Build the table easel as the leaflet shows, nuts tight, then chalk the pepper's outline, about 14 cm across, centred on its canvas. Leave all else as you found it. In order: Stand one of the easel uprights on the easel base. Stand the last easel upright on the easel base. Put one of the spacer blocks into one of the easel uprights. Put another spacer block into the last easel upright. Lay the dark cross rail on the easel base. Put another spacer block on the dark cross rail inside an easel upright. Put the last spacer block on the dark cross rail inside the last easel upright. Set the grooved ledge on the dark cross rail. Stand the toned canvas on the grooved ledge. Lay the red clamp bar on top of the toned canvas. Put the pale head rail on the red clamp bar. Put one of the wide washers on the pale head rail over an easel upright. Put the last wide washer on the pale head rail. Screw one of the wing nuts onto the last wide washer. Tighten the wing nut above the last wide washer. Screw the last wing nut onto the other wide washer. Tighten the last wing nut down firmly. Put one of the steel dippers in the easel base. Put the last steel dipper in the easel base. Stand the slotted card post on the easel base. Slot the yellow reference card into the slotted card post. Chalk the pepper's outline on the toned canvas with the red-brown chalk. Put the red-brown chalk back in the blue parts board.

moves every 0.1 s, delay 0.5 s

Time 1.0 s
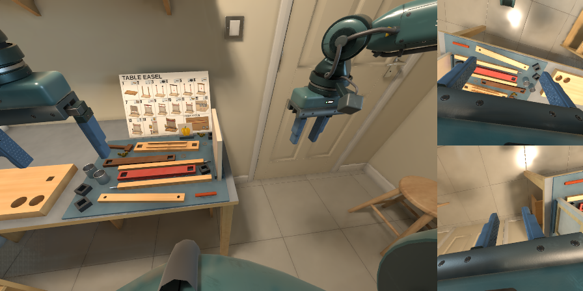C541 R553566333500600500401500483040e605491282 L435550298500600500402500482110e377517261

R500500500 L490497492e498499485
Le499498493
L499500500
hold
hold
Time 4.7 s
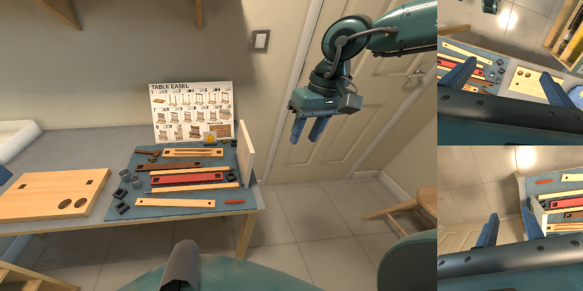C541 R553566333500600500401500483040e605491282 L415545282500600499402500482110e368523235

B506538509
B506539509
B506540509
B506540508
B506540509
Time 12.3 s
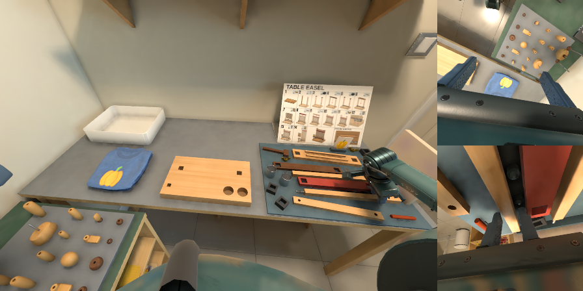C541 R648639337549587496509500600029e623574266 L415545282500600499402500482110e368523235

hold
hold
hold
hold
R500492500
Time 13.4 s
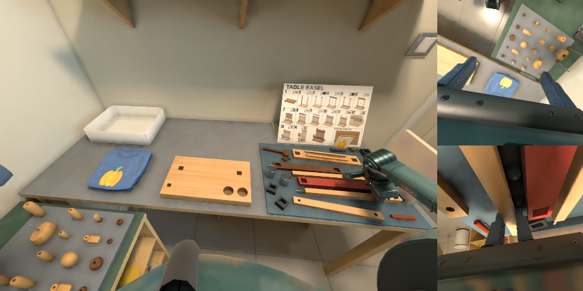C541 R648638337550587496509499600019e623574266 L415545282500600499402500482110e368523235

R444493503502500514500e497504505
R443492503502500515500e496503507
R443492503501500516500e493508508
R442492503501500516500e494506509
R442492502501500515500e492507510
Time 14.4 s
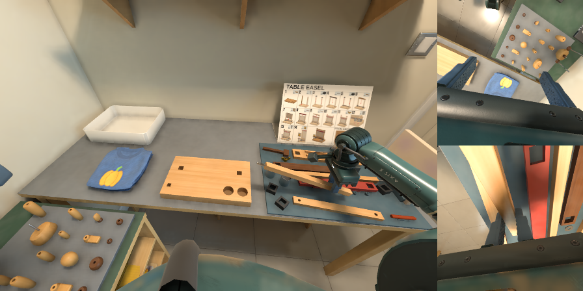C541 R597625339516599499509500600019e620576270 L415544282500600499402500482110e368523235

R443491505501500515500
R443492506502500515500e474520512
R444492507502500515500e472520511
R444492509502500515500e472518512
R444493511502500515500e471516513
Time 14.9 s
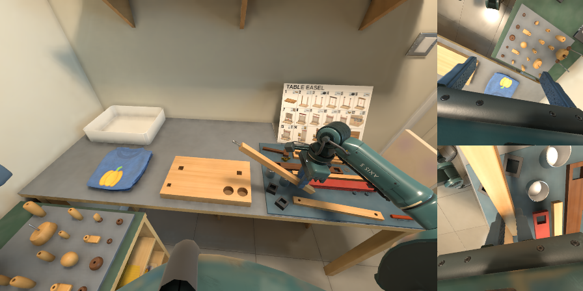C541 R566620340488599502510499600019e614581276 L415544282500600499402500482110e368523235

R444493512502500515500e469515512
R445493513502500515500e468513511
R445494514502500516500e467511510
R446495516502500515500e467510509
R446495518502500515500e465508510
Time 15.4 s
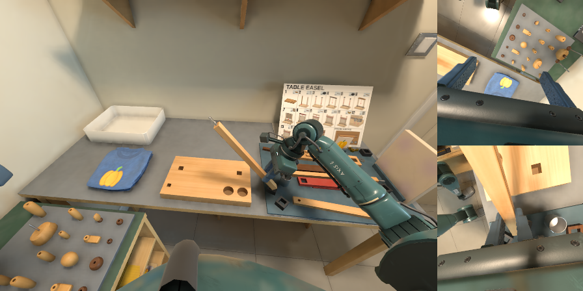C541 R535616344461592504510499600019e600591284 L415545282500600499402500482110e368523235

R446495519502500515500e464506509
R447495520502500515500e464504508
R448496520502501515500e464502508
R449496520502501514500e464500508
R449496520502500514500e462496509
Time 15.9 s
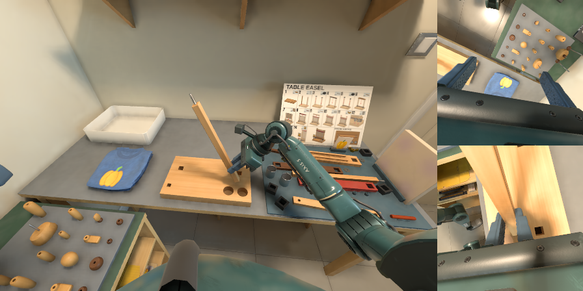C541 R505612351438578506509499600019e582598290 L415545282500600499402500482110e368523235

R450497520502500511500e462492511
R454499520501501507500e463488512
R464505515501501504500
R477511510
R490514506
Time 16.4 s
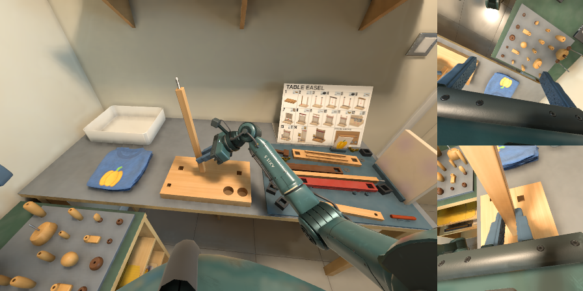C541 R474609362418556508509500600019e558599296 L415545282500600499402500482110e368523235

R498513502
R501508500
hold
hold
R500502500
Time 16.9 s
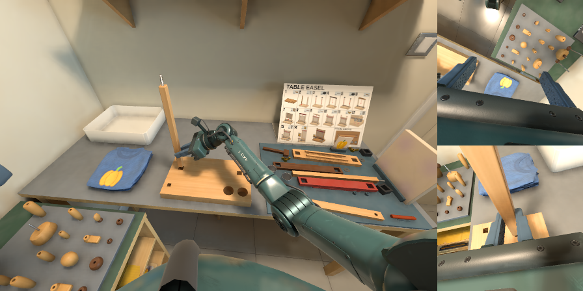C541 R457612369414550509510499600019e545594300 L415544282500600499402500482110e368523235

R499504501499500501500
R499506500
R500506500
R500507500
R500507500
R500508500
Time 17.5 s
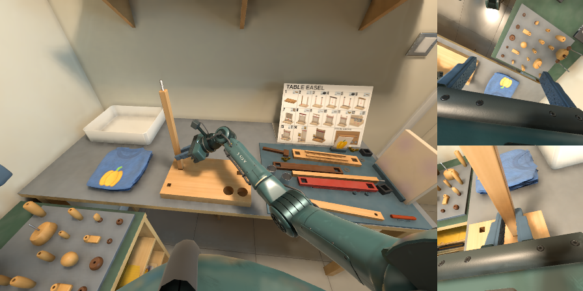C541 R457615369414550509510499599019e544594300 L415544282500600499402500482110e368523235

hold
hold
R500509499
R500513499
R500517499
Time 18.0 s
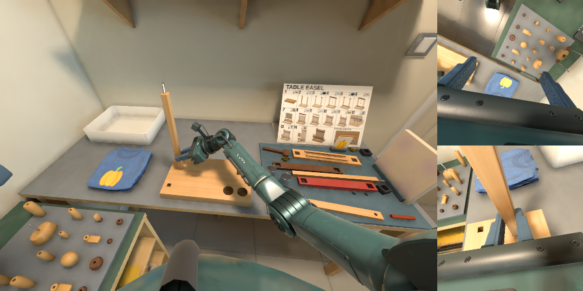C541 R457617370413549509510500600019e543594300 L415544282500600499402500482110e368523235

R500518499
R500522499
R500522499
R499521499
R499520499
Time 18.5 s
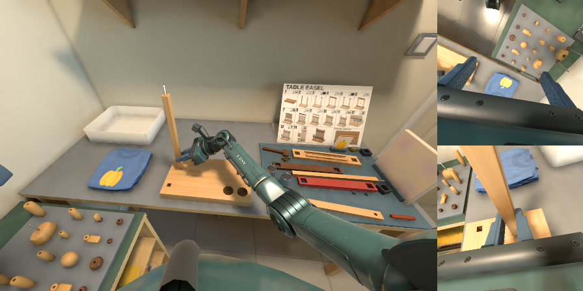C541 R457618370413548509510499600019e543594300 L415544282500600500402500482110e368523236

hold
hold
R500509499
R500506499
R500503499
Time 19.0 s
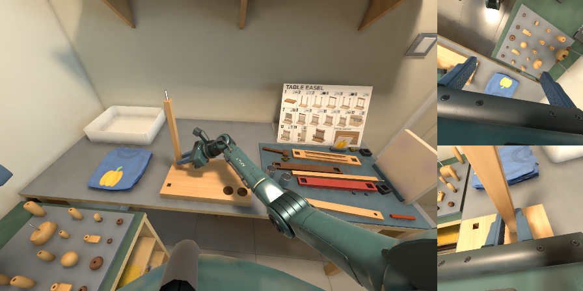C541 R457623370413548509510499600019e542594300 L415544282500600500402500482110e368523236

R500500499
R500499499
hold
R500499499
hold
hold
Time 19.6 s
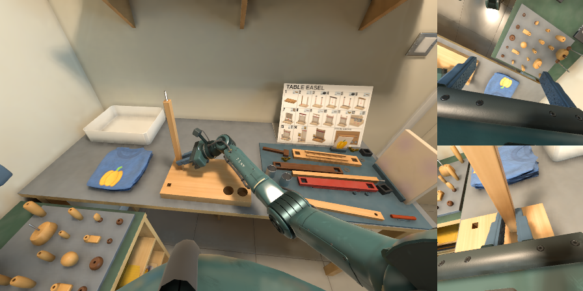C541 R457623370413548509510499600019e543594300 L415544282500600499402500482110e368523235

R500500499
hold
hold
R500501499500500500515
hold
R500500500
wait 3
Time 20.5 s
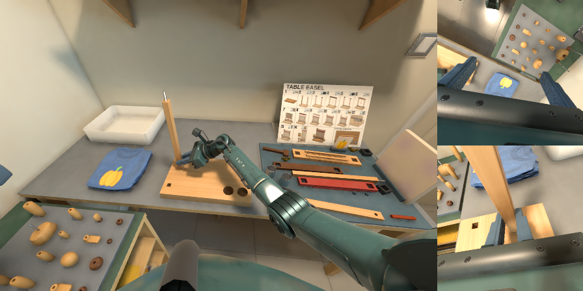C541 R457623370413549509510499599019e543594299 L415544282500600499402500482110e368523235

R501500500
R504498499
R509495499
R516491498
R520488498
R518490498e512505496
R513493498e507503497
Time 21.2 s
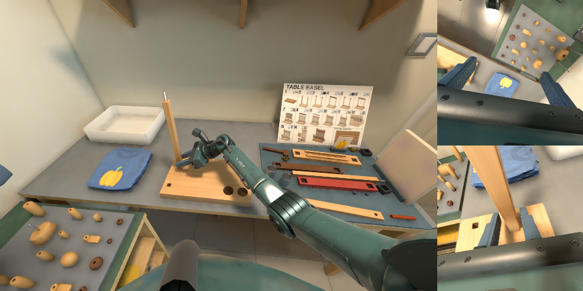C541 R457623369413549509510499599034e543595299 L415544282500600499402500482110e368523235

R506496499e503501499
R502499500
hold
hold
hold
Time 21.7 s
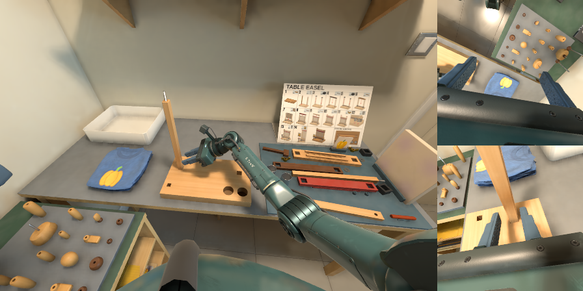C541 R465618368413549509510499599034e550597297 L415544282500600499402500482110e368523235

R501499500499500499500
R502498501497500499500e504496505
R504496501494501498500e508493509
R507496502492503497500e512491511
R509495502490504496500e515488513
R513496503487505495500e518484515
R518497504484507493500e521481517
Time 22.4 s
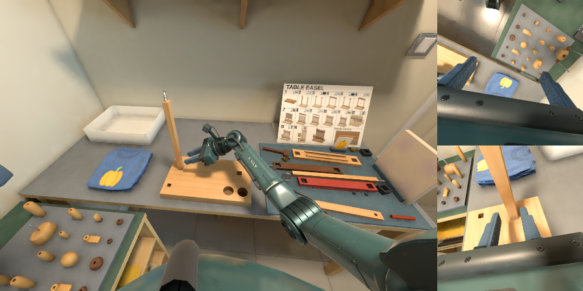C541 R467618368414550509510500599034e550597298 L415545282500600499402500482110e368523235

R524498505482509492500e524478517
R530500505480512491500e527475516
R538501507477516489500e529471515
R546503508476520488500e532469513
R553503509475524487500e533467511
